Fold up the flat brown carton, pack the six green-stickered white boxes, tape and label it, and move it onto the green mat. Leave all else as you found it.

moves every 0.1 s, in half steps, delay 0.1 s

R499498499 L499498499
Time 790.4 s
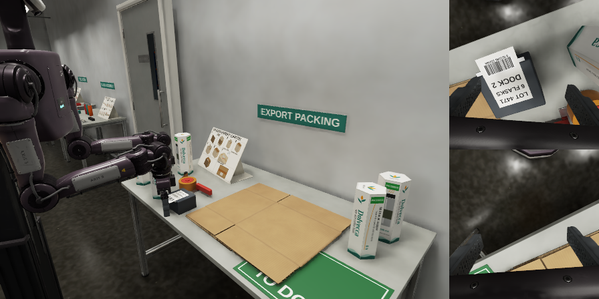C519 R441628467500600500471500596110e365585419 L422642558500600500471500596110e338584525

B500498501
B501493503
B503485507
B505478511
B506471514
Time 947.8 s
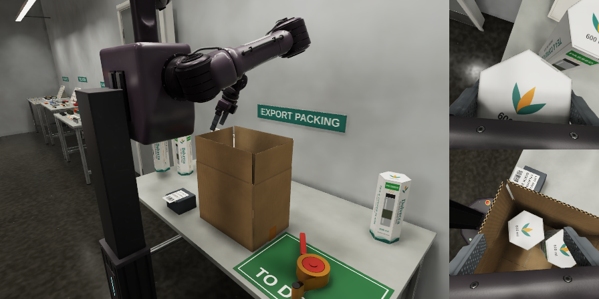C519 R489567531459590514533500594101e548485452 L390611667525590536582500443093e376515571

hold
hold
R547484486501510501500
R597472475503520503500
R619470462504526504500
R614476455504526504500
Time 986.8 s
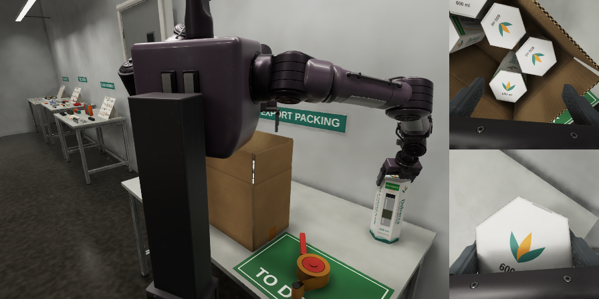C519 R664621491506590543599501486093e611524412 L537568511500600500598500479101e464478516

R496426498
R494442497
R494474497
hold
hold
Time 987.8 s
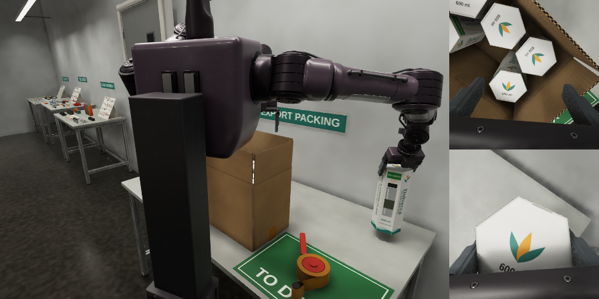C519 R664611491506590544599500486093e612520408 L536568511500600500598500479101e464477516

R494494497
R494494497
hold
hold
L465486536506504495500
L436474575512506492500
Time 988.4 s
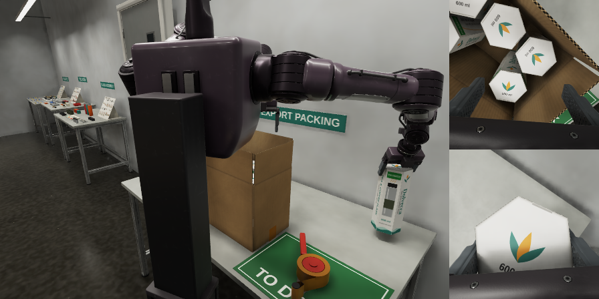C519 R664611491506590544599501486093e612519408 L536568512501600500598499479101e460477517

L418472588513506490500
L414476584513508490500
L414480578514508489500e405490507
L413484574514506489500e402494501
L410490568514506489500e398504497
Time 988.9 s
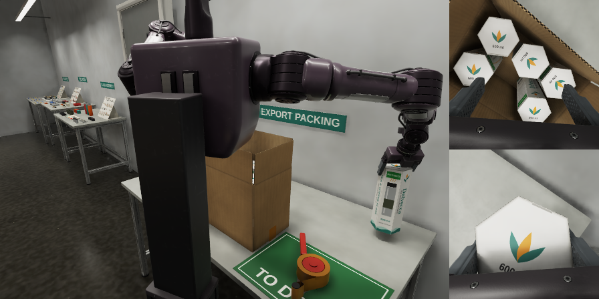C519 R664611491506590544599500486093e612519408 L514562535511599513596493472101e431473520

L405496562514508489500e393514491
L399502556514508489500
L394508551514508489500
L391514542514508489500
L390518532514508489500e382568457
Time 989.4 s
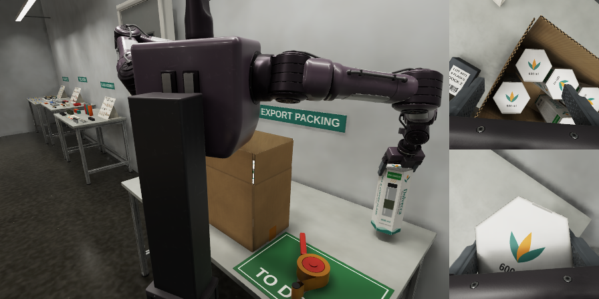C519 R664611491506590544599501486093e612519408 L488562551522594524592488463101e398482513

R497494497 L390522521514508489500e386592446
L389526514513506490500e392598429
L388530507513506490500
L388534498513506490500
L390536491512506492500
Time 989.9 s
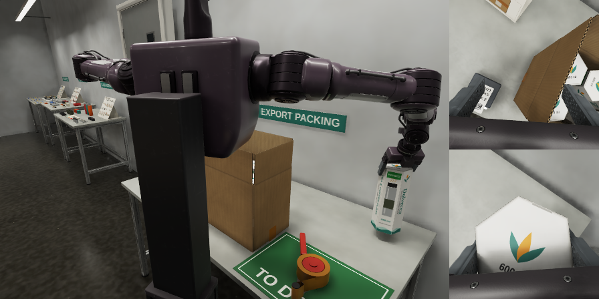C519 R664611491506590544599500486093e612520408 L458570556534588534588484455101e369509490

L393538486512506492500
L395540479512506492500
L396542474510504493500e489570378
L398542470510504493500e502554385
L401544465510506493500e510538394
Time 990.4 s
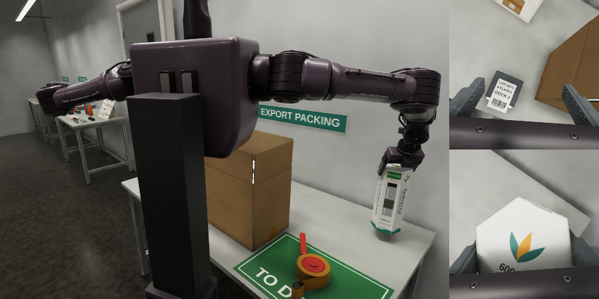C519 R664610491506590544599500486093e612520409 L429581551542581541584482449101e363530454

L402546460510506493500e516526406
L409542462509504495500e516514424
L443524474504502496500
L480508491
hold
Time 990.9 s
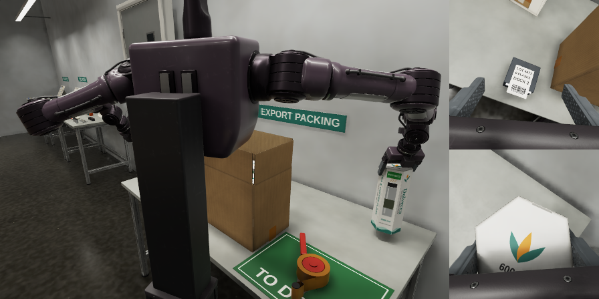C519 R664610491506590544599500486093e612520409 L409590542548575545581482444101e366534437

hold
hold
hold
L497496497
hold
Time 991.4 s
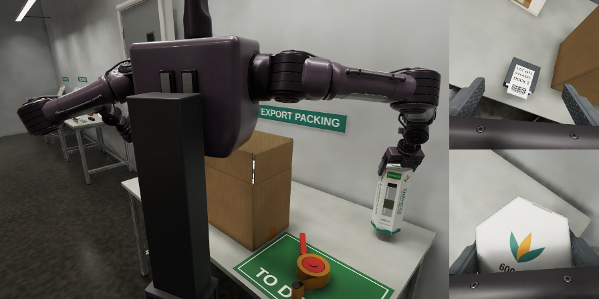C519 R664611491506590544599500486093e612520409 L409590542548576545581482444101e366534437

L499498499
hold
hold
hold
R465464530509486497500
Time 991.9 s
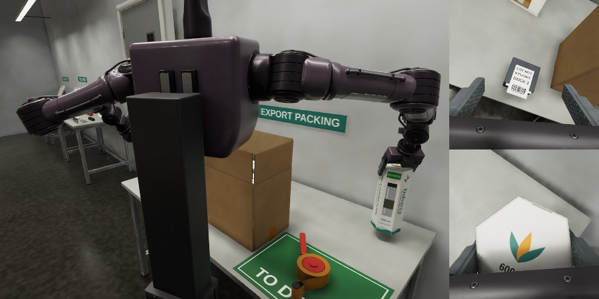C519 R664611491506590544599500486093e612520409 L409590542548576545581482444101e366534437

R433432560517474495500
R422414568520470495500
R422414560520472495500
R422412557519472493500
R422410551517474492500
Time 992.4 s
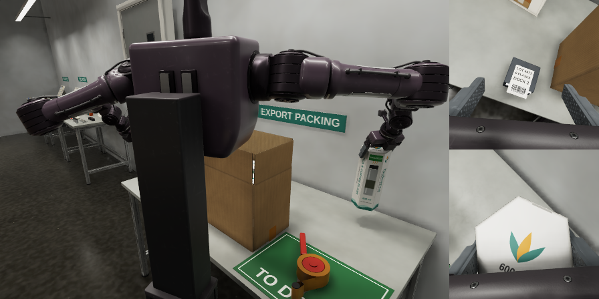C519 R644590508497581558599495512093e612515402 L409590542548576545581482444101e366534437

R422408546516474493500
R422408540514476492500
R420406537513476490500
R418408533513476490500
R417406529513478490500
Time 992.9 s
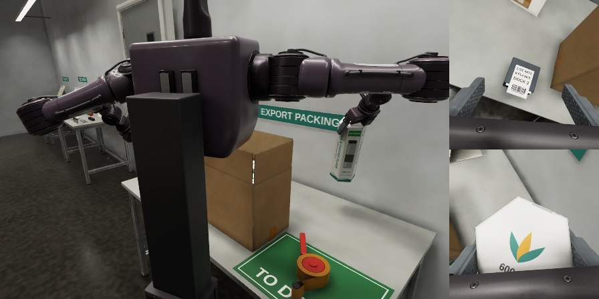C519 R623566519489574566593484533093e612511400 L409590542548576545581482444101e366534437

R416408522512478492500
R415410517510478490500
R413412516509480489500e501480516
R409412511509480489500e501478518
R406414506507478490500e501480524
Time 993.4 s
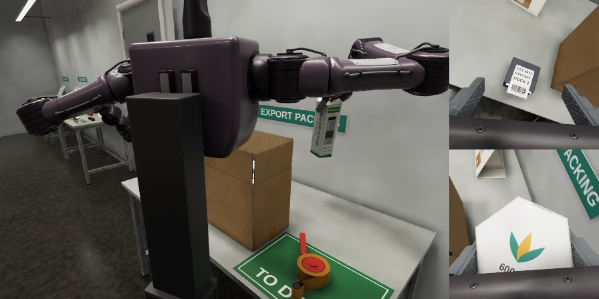C519 R599542524483571569583473549093e613507403 L409590542548576545581482444101e366534437

R405418501506480489500e501480530
R404422497506480489500e499476531
R401426491505480490500
R399430486503480489500
R396436483503480489500
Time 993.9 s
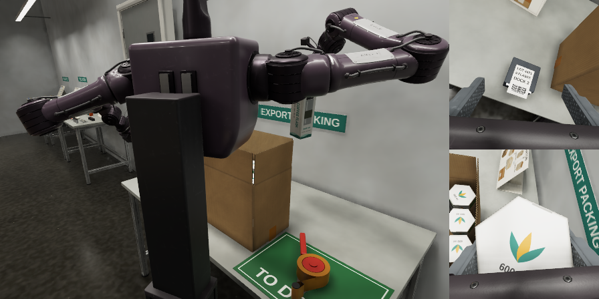C519 R572522523477571566568463563093e612500413 L409590542548576545581482444101e366534437

R393442480502482490500
R392448473500482489500e485448542
R389454467498482489500e479432533
R388462463498482489500e471424527
R388472460498482489500e467428526
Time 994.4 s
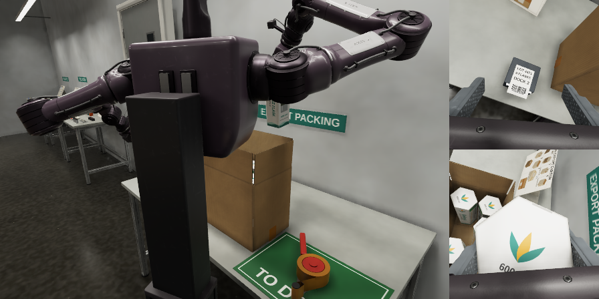C519 R542509516474576560552459575093e606484424 L409590543548576545581482444101e366534437

R388480454496482490500e462432527
R391486452495484491500e457432527
R393496450495486491500e452440534
R393502447495486491500e449450542
R393510445493484493500e445458549
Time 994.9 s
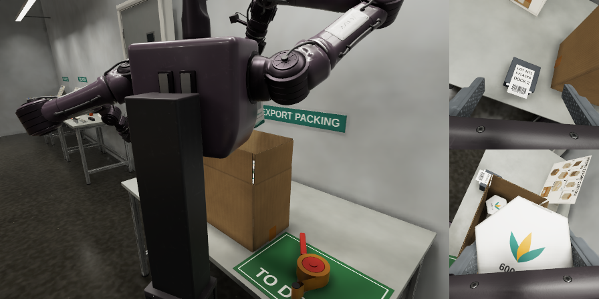C519 R511508503473582550537461584093e594466433 L409590542548576545581482444101e366534437

R403514446493486493500e444462545
R442510464496492496500e462476527
hold
R506496495
hold
